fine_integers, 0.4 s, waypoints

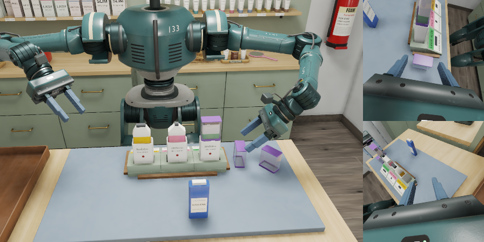R 435 -225 236, 49 61 -62, 78 -62 0, 43. L 410 271 108, -6 -70 -72, -100 9 0, 77. Base. Camera 1153 27 640, -85 5 -52, 6 100 0
43540,-22503,23607,-22767,-11046,-11068,4290,41027,27062,10849,16756,-18362,6836,7690,0,0,0

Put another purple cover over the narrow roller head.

43534,-22468,23617,-22761,-11063,-11062,4290,40800,25330,7986,16823,-18418,6775,7690,-13,-1,0
